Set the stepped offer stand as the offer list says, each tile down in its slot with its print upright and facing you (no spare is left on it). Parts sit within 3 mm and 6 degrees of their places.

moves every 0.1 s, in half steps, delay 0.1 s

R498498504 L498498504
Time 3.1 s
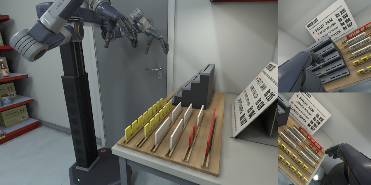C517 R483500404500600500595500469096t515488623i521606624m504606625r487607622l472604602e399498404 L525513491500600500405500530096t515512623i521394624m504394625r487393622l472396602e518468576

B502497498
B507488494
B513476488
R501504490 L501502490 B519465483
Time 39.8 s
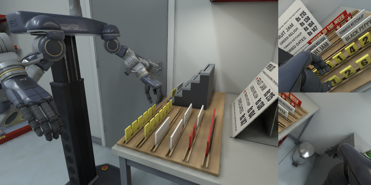C517 R436551344500600500588500453096t515488623i521606624m504606625r487607622l472604602e371556385 L518572445506600496412507547020t515471624i524435625m506436625r490459566l479461560e518541531

L501526502t500496500i500505500
L501526502t500496500i500505500m500504500
L499520503t500496500i500505500m500505500
L499510503t500496500i500505500
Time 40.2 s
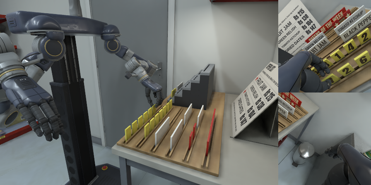C517 R436551344500600500588500453096t515488623i521606624m504606625r487607622l472604602e371556385 L518577445506600496412507547012t515467624i524441625m506440625r490459566l479461560e517542532

Li500505500m500505500
L498500501t500496500i500506500m500505500
Lt500498500m500505500
Li499502499m500500499
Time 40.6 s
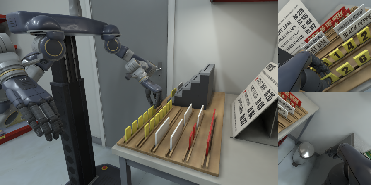C517 R436551344500600500588500453096t515488623i521606624m504606625r487607622l472604602e371556385 L518578444506600496412507547003t515464625i525446626m506446626r490459566l479461560e516543533

Lt501493497i498503498m500501498r500500499l500500499
L499496503t502488496i498504498m500503498r500500497l501500497
L499472503i499505498m500505498e512486493
L500448504i499506498r500500497l501499497e518478487
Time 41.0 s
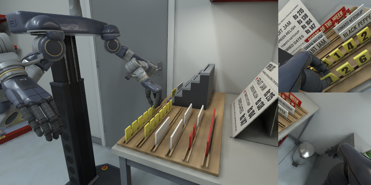C517 R436551344500600500588500453096t515488623i521606624m504606625r487607622l472604602e371556385 L518577445506600496412507547002t515463624i523446626m507446625r490459564l479461558e516543533

L505434508r500500497e518476491
L513432520l500500498
L529448546r500500497l500500498
L545472568
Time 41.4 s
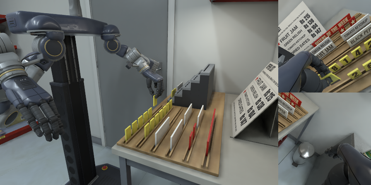C517 R436551344500600500588500453096t515488623i521606624m504606625r487607622l472604602e371556385 L521563448506600496412507547002t515463624i524447626m507446625r490459561l479460555e520538532

L555492584r500499497l500499498e451486609
L560506592e432488614
L561512594e421490604
L559514590r499499498l500499498e419490589
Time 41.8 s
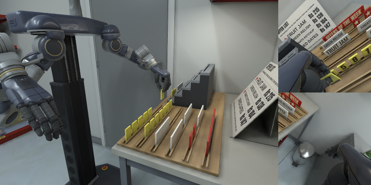C517 R436551344500600500588500453096t515488623i521606624m504606625r487607622l472604602e371556385 L533562466506600496412507547002t515463624i524447626m507446625r490459557l479459553e510535554

L559516586e423490572
L552518578e433490554
L536522558
L522522536
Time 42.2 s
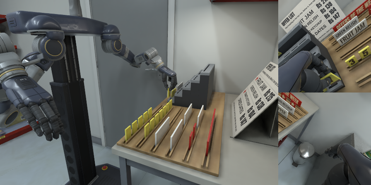C517 R436551344500600500588500453096t515488623i521606624m504606625r487607622l472604602e371556385 L545566484506600496412507547002t515463624i524447626m507446625r490458556l478458551e493533570

L510516515
L500504504
hold
hold
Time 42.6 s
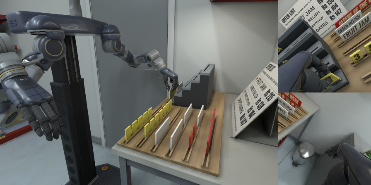C517 R436551344500600500588500453096t515488623i521606624m504606625r487607622l472604602e371556385 L547569486506600496412507547002t515463624i524447626m507446625r490458556l478458551e489534572

hold
L498500501499496498500
L498502501498494497500
L498504501
L498504501500498500500
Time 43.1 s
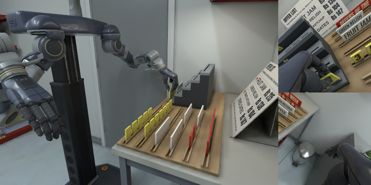C517 R436551344500600500588500453096t515488623i521606624m504606625r487607622l472604602e371556385 L547569487508600496411509545002t515463624i524447626m507446625r490458556l478458551e488535572

L498504501
L497506499
L498508501
L498508501
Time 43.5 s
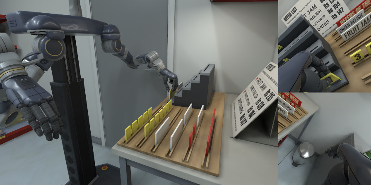C517 R436551344500600500588500453096t515488623i521606624m504606625r487607622l472604602e371556385 L547571486508600496411509544002t515463624i524447626m507446625r490458556l478458551e488536571

L498510501
L498510501
L498510501
L498510501
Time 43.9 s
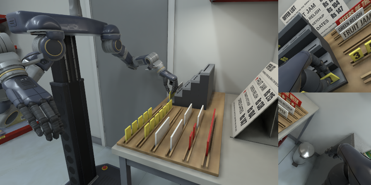C517 R436551344500600500588500453096t515488623i521606624m504606625r487607622l472604602e371556385 L547573486508600496411509544002t515463624i524447626m507446625r490458556l478458551e487537571

hold
hold
Lt501492498i499504499r500499500
L498498501t500497499i500501499m500501499
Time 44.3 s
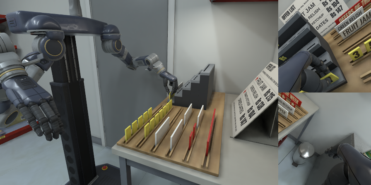C517 R436551344500600500588500453096t515488623i521606624m504606625r487607622l472604602e371556385 L547574486508600496411509544002t515463624i524446626m507446625r490458556l478458551e486537571

L498498501498500497500t500501500i500499500m500499500r500501500
L497498502497500495500t500502500i500498500m500498500r500501500
L495496503498500494500t500503500i500497500m500497500
L497492502497500492500t500504500i500496500m500496500
L496474498t500506500i500491500m500492500r500501502l500501503
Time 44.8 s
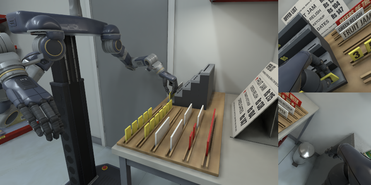C517 R436551344500600500588500453096t515488623i521606624m504606625r487607622l472604602e371556385 L547574487511599495411512544007t515465624i524444626m507444625r490458556l478458551e484538571

L491458489t500504500r500501506e523482499
L481454467r500501505l501502506e548484486
L472456444501500502500l501501503e569494466
L471468424501502502500r500500502e585502444
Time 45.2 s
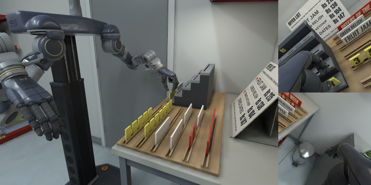C517 R436551344500600500588500453096t515488623i521606624m504606625r487607622l472604602e371556385 L545566483513599494411514544020t514470624i524436626m507436625r490460561l478460555e489537570

L477482411501502502500r500500502l500500502e592504425
L488494401r500500502e592504409
L500500398501500502500r500500502e582500401
L507502399r500500502l500500502e569496400
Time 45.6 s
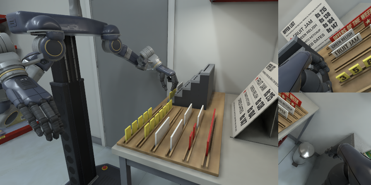C517 R436551344500600500588500453096t515488623i521606624m504606625r487607622l472604602e371556385 L541562464511599494412513545020t515471624i524435626m507436625r490460563l478461558e508537555

L510504399r500500502e557494400
L510506399500502500500l501500501e547492402
L513506400e536488404
L515508401498502501500e527486405
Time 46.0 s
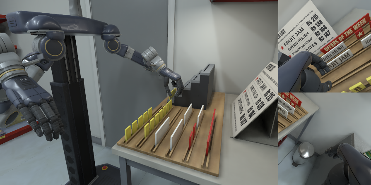C517 R436551344500600500588500453096t515488623i521606624m504606625r487607622l472604602e371556385 L543563442510599495412511545020t515471624i524435626m507436625r490460566l478461559e521535532

L518510401499502503500e520486407
L519508403e514482406
L519508403
L518508401
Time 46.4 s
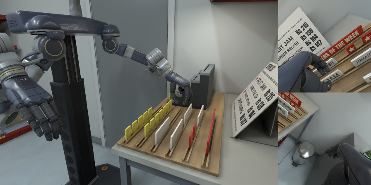C517 R436551344500600500588500453096t515488623i521606624m504606625r487607622l472604602e371556385 L547565419508600496412509546020t515471624i524435626m507436625r490460566l479461559e526532511

L519510403500502500500
L519512410
L517514418e483480421
L511518443498500501500e485484443
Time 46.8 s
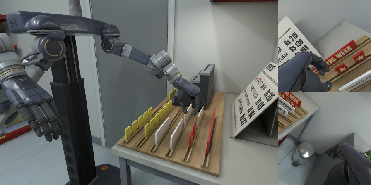C517 R436551344500600500588500453096t515488623i521606624m504606625r487607622l472604602e371556385 L551568397507600497412508547020t515471624i524435626m507436625r490460566l479461559e524528491

L509520469
L505512490
L503502501499502498500
hold
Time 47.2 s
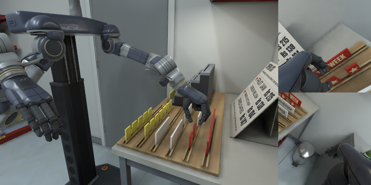C517 R436551344500600500588500453096t515488623i521606624m504606625r487607622l472604602e371556385 L552572388506600497412507547020t515471624i524435626m507436625r490460566l479461559e522526482

hold
hold
hold
L500514504t500496500i500506499m499504500
L500528504
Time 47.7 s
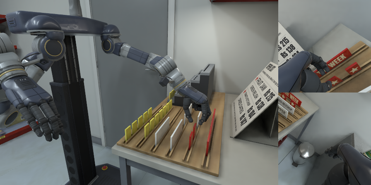C517 R436551344500600500588500453096t515488623i521606624m504606625r487607622l472604602e371556385 L553572388507600497412507547020t515471624i524435626m507436625r490460566l479461559e522526482

L500528504t500496500i500505500m500504500
L499520503t500496500i500504500m500504500
L498510501t500496500i500504500m500504500
Lt500496500i500505500m500505500
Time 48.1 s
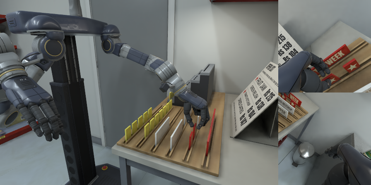C517 R436551344500600500588500453096t515488623i521606624m504606625r487607622l472604602e371556385 L553578389507600497412507547010t515466624i524442625m506441625r490460566l479461559e521529482

Lt500496500i500504500m500505500
Lt500501500i499500500m500505500
Lt500498500i499501500m500501500
Lt501493498i499503499m500501499r500500499l500500499
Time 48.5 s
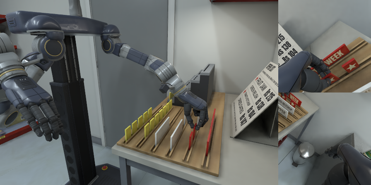C517 R436551344500600500588500453096t515488623i521606624m504606625r487607622l472604602e371556385 L553578388507600497412508547004t515464625i524445626m506446626r490460566l479461559e521529482

L499494503t501488496i499506498m500502498r500500497l500500497
L499472503t501487495m499505497
L499446506t501489496i499506498r500500497l501500497
L498428515i499507498r500500497e515472509
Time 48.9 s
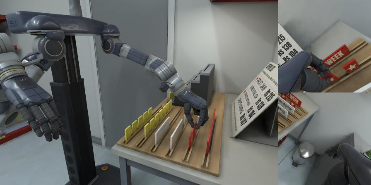C517 R436551344500600500588500453096t515488623i521606624m504606625r487607622l472604602e371556385 L553576388507600497412508547002t515462624i524446626m506445625r490460563l479461557e521529482

L498424530l501499498e521470522
L495438560r500500497l500500498e524484549
L493458590e524502575
L492476607t502488497r500499497l500500498e518516593
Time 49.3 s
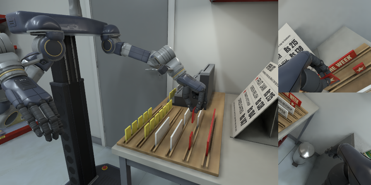C517 R436551344500600500588500453096t515488623i521606624m504606625r487607622l472604602e371556385 L552561395507600496412508547002t514463624i524447626m506445625r490460560l479460554e525524489

L489488613e511520600
L487492615501500502500e502520600
L489494613t502488496r500499499l500499499e494520599
L489494613e486520601
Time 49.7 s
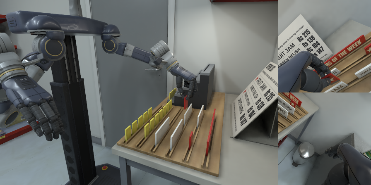C517 R436551344500600500588500453096t515488623i521606624m504606625r487607622l472604602e371556385 L550557419507600496412508547002t514463625i524447626m506445625r490459557l479460552e528527510

L489494613e477518602
L492494614r499499499l500499499e468518603
L494494615e460516601
L500494613e450514600
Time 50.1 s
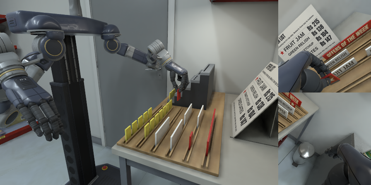C517 R436551344500600500588500453096t515488623i521606624m504606625r487607622l472604602e371556385 L548555443507600496412508547001t514462624i524447626m506445625r490458557l478459551e523532533

L509494612e440512597
L521496612e433508589
L529498609e430506580
L537498607e431504567
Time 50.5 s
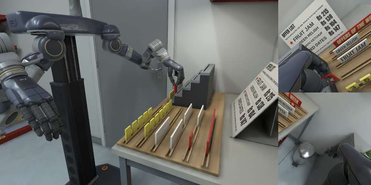C517 R436551344500600500588500453096t515488623i521606624m504606625r487607622l472604602e371556385 L551554468507600496412508547001t514462624i524447626m506445625r490458556l478458551e510535554

L542498604e438502556
L545498602e445498544
L550498601e453496534
L554498601e463492528
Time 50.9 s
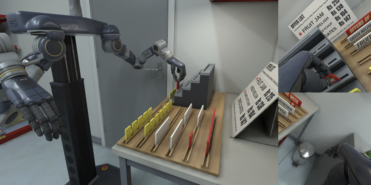C517 R436551344500600500588500453096t515488623i521606624m504606625r487607622l472604602e371556385 L560554490507600496412508548001t515462624i524447626m506445625r490458556l478458551e496535567

L555498598e473492522
L555498598e484490515
L555500598e490488511
L555498598i498507497r500499500e498484508
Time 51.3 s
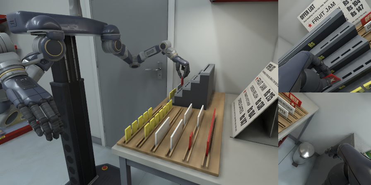C517 R436551344500600500588500453096t515488623i521606624m504606625r487607622l472604602e371556385 L572554512506600496412507548001t515462624i524447626m506445625r490458556l478458551e489533572

L554498596
L555500595
L555500595
L551502593e524478497
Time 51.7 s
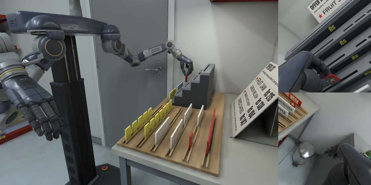C517 R436551344500600500588500453096t515488623i521606624m504606625r487607622l472604602e371556385 L584554533506600496412507548001t515462624i524447625m506445625r490457556l478458551e490530573

L546506584e526476496
L532514562
L519518538502498499500
L508512516
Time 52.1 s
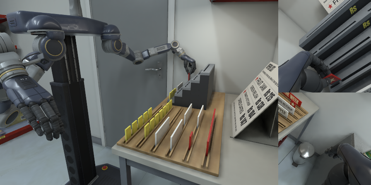C517 R436551344500600500588500453096t515488623i521606624m504606625r487607622l472604602e371556385 L595556551506600496412508548001t515462624i524447625m506445625r490457556l478458551e496526572

hold
hold
L496498500
hold
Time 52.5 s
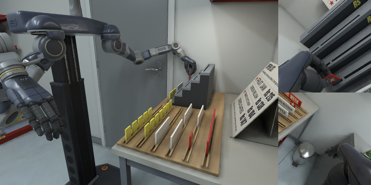C517 R436551344500600500588500453096t515488623i521606624m504606625r487607622l472604602e371556385 L596558553506600496412507547001t515462624i524447625m506445625r490457556l478458551e496527571

L497498499500496500500
L497496499500492500500
L496494498501492502500
L496494498501492502500
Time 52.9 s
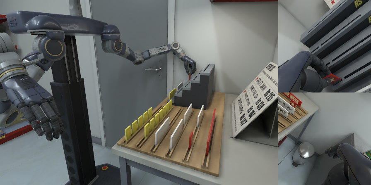C517 R436551344500600500588500453096t515488623i521606624m504606625r487607622l472604602e371556385 L596558553506600496411507544001t515462624i524447625m506445625r490457556l478458551e496527571

L496498498
L497502499
L498504501
L498506501
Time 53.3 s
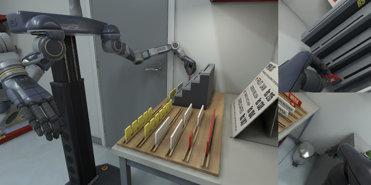C517 R436551344500600500588500453096t515488623i521606624m504606625r487607622l472604602e371556385 L596558553506600497409506541001t515462624i524447625m506445625r490457556l478458551e495527572

L497508499
L497508499
L497508499
L497508499
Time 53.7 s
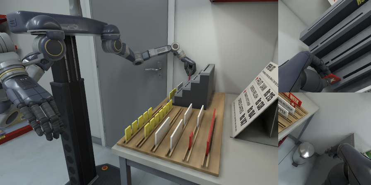C517 R436551344500600500588500453096t515488623i521606624m504606625r487607622l472604602e371556385 L596559553506600497409506541001t515462624i524447625m506445625r490457556l478458551e495528571

L498510501
L498510501
hold
hold
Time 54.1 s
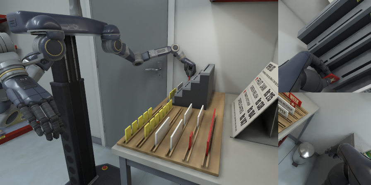C517 R436551344500600500588500453096t515488623i521606624m504606625r487607622l472604602e371556385 L596562553506600497409506541001t515462624i524447625m506445625r490457556l478458551e495529571

hold
L498500501t502491497i498505498m500504499
L498498501t501497499i499502499m500501499
L497498502499500498500t500501500i500499500m500499500
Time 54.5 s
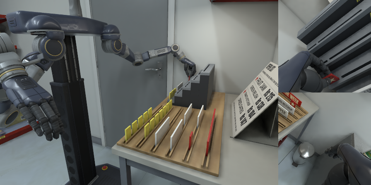C517 R436551344500600500588500453096t515488623i521606624m504606625r487607622l472604602e371556385 L596562553506600497409506541002t515463624i524447625m506445625r490457556l478458551e495529571

L497496502498500497500t500502500i501498500m500498500
L497496502496500493500t500503500i500497500m500497500
L496492500496500493500t500504500i500496500m500496500
L492476495t500506500i500491500m500493500r500502503l500502504e493492507
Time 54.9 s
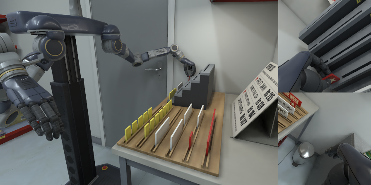C517 R436551344500600500588500453096t515488623i521606624m504606625r487607622l472604602e371556385 L595561553509599495409510541008t514466625i524444625m506442625r490457556l478458551e494530571

L490460485499500498500i500492500m500494500r500501503l500501503e496480512
L477460460r500502506l501502505
L463470434r500500504l501500503
L452484417r500500504l500500503
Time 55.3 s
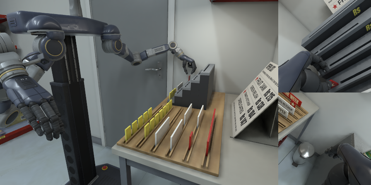C517 R436551344500600500588500453096t515488623i521606624m504606625r487607622l472604602e371556385 L592554547510599495410511541020t514471625i524435625m506436625r490459561l478461556e492528573

L447494408501502502500r500500502l500500502
L446498404r500500502e490510499
L448498403r500500502l501500501e494508499
L446500404500502500500l501500501e501510494
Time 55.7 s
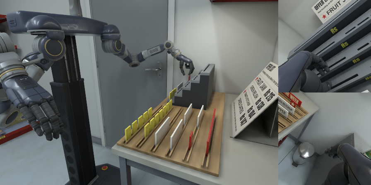C517 R436551344500600500588500453096t515488623i521606624m504606625r487607622l472604602e371556385 L581553527510599495410511542021t514471625i524435625m506436625r490459564l478461558e488532573

L446500404r500501501e510512489
L446498404e518506487
L446498404499502503500l500500501e525504484
L446500404e534504479
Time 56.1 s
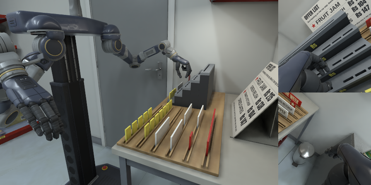C517 R436551344500600500588500453096t515488623i521606624m504606625r487607622l472604602e371556385 L570553505510599495410511542021t514471625i524435625m506436625r490460566l479461559e490534571

L447500405e541504472
L449500404500502500500e547502466
L451502403e555500456
L454504401501502502500e563498446
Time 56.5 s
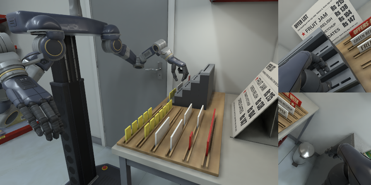C517 R436551344500600500588500453096t515488623i521606624m504606625r487607622l472604602e371556385 L559553484509599495410510543021t514471625i524435625m506436625r490460566l479461560e499534565

L458506399e565498435
L462508399e565496426
L465512396e561498417
L468514397500502500500e554498409
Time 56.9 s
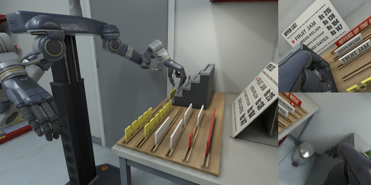C517 R436551344500600500588500453096t515488623i521606624m504606625r487607622l472604602e371556385 L550555461508600496411509544021t514471625i524435625m506436625r490460566l479461560e513534551

L471514398e546498405
L475514397e538496403
L477516396500502500500e530494401
L477518396e521494399
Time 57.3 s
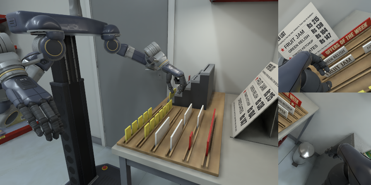C517 R436551344500600500588500453096t515488623i521606624m504606625r487607622l472604602e371556385 L544558438508600496411509545021t514471625i524435625m506436625r490460566l479461560e523533530

L478518398e513494400
L480516397498502501500e504494401
L480518397e497492402
L478518398e490490402
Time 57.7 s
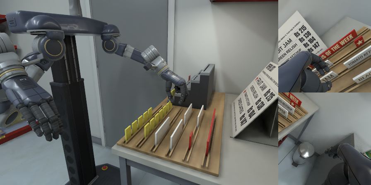C517 R436551344500600500588500453096t515488623i521606624m504606625r487607622l472604602e371556385 L540563415507600497412507546021t514471625i524435625m506436625r490460566l479461560e526531508

L479518400e482488405
L481520403e477488411
L483524414500502500500
L488526439
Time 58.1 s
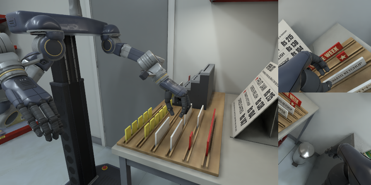C517 R436551344500600500588500453096t515488623i521606624m504606625r487607622l472604602e371556385 L535568392506600497412507546021t514471625i524435625m506436625r490460566l479461560e523529486

L493524467497502499500
L497514488
hold
hold
